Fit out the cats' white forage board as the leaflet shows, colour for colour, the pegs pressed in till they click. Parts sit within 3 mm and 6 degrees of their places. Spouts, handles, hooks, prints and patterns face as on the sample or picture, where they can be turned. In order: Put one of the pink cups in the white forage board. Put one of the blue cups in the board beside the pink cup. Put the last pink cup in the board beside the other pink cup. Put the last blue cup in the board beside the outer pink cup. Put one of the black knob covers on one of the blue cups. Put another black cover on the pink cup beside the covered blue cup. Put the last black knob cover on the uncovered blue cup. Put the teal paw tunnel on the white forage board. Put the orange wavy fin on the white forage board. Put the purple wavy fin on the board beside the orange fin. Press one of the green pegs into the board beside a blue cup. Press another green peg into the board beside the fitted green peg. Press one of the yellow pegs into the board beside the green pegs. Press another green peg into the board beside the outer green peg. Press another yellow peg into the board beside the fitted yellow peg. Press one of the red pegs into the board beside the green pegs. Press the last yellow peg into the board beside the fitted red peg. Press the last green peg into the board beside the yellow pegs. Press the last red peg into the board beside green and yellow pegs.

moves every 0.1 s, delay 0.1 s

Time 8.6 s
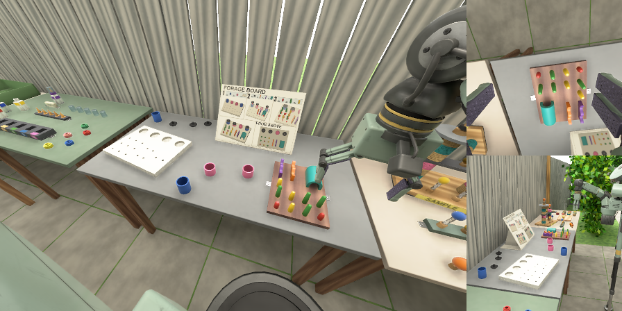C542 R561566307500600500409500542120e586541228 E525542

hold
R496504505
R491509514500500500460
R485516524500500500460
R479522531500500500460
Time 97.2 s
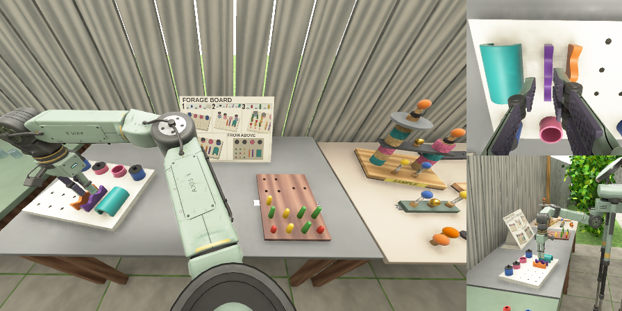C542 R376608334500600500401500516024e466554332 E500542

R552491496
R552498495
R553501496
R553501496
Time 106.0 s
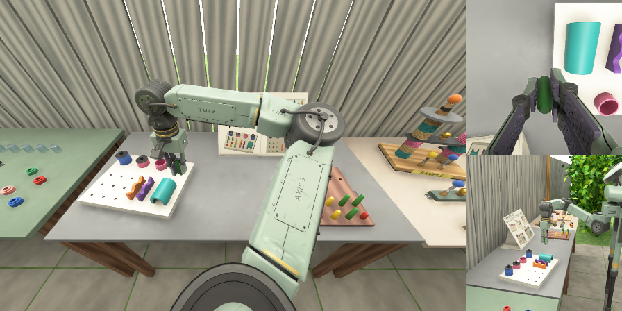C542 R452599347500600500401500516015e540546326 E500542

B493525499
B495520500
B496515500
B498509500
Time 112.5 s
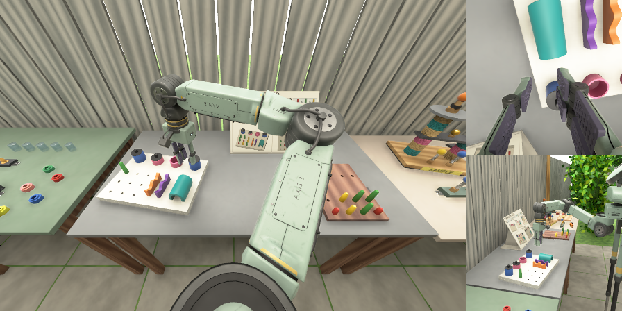C542 R459600360500600501407500537033e542547324 E500542

R556502493499505499500
R556502492499504499500
R554502493500504500500
R554502493500505500500
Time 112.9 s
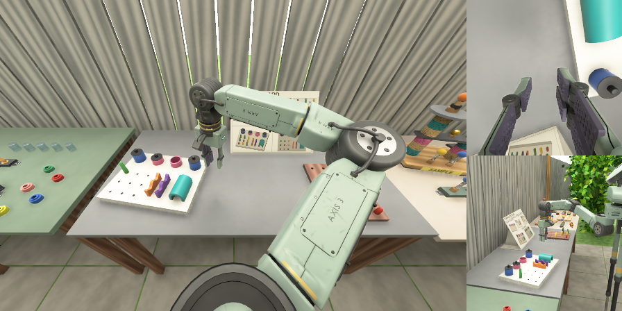C542 R484600357500600500410500543033e561549310 E500542

R556502493499505499500
R555502493499504499500
R554502493500504500500e523505461
R556502492500505500500
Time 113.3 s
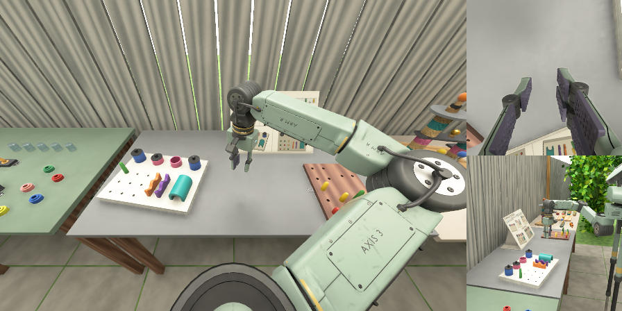C542 R508601354500600500413500549033e574553294 E500542

R554502493500505499500
R554502493500504499500
R556502493499504499500
R554501493500505499500
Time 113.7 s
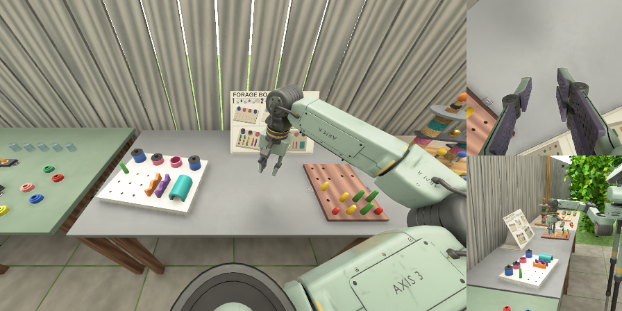C542 R532602351499600500417499555033e583557277 E500542

R554502493500505499500e505495470
R555502493500504500500e502488470
R554501493500504500500e502494475
R554501493500505499500
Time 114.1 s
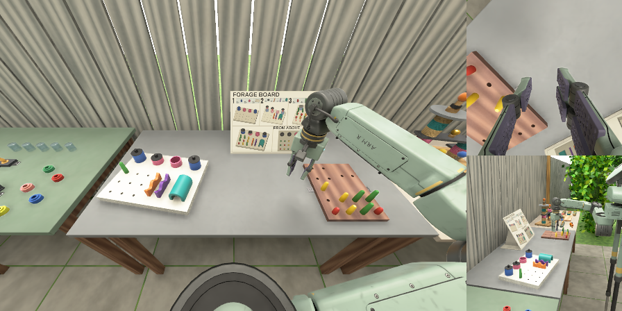C542 R557603348499600500421499561033e586556264 E500542

R554502493500505499500
R555502493500504499500
R556502493500504499500
R555502493500505499500
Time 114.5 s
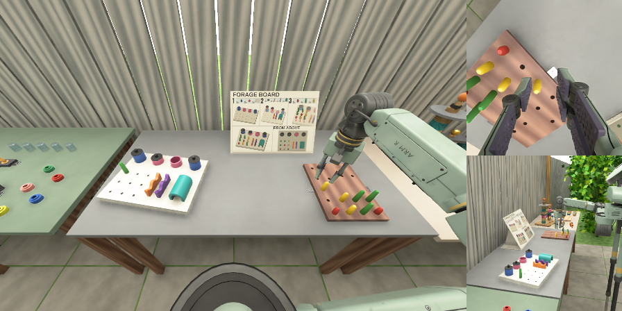C542 R581603345499600500425499566033e587557256 E500542

R555502492500505499500
R554502493500504499500
R554503494500504499500
R550506494500504499500
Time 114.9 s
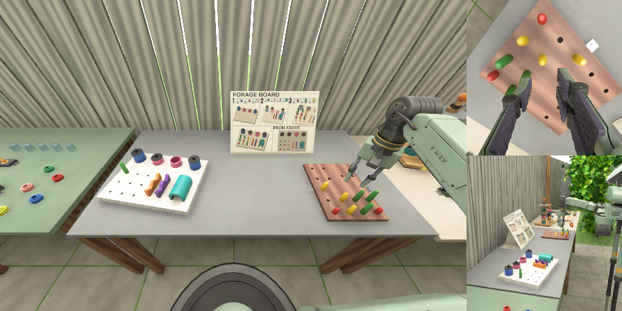C542 R606604342499600500430500571033e587559255 E500542

R543510495500504499500
R529514497500503499500
R516512499500502499500
R506506501
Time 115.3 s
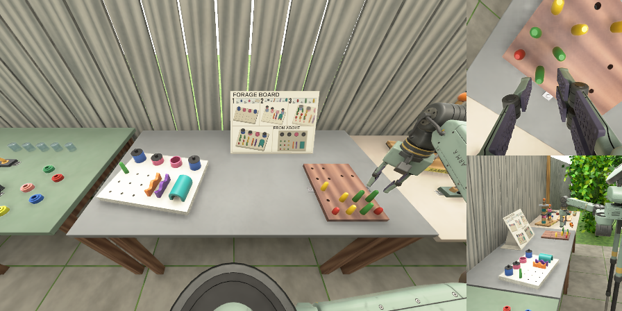C542 R624608340499600499434500575033e588562259 E500542

R500501501
hold
hold
hold
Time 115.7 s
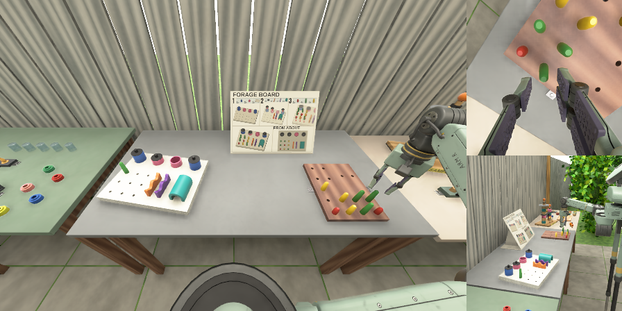C542 R625610340500600500434500575033e588562259 E500542

hold
hold
R499500500
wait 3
R500514500
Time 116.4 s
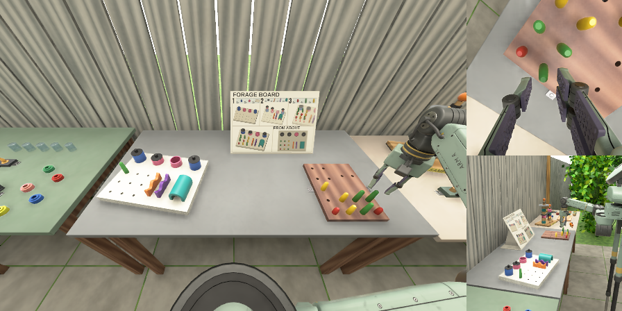C542 R625610340500600500434500575033e588562259 E500542

R500527499
R500532499
R500529500
R500522500
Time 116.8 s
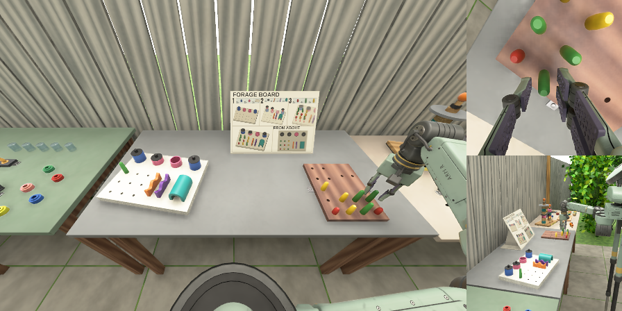C542 R625621340500600500434500576033e588567258 E500542

R500516500500500500467
R500507500
R500503500
hold
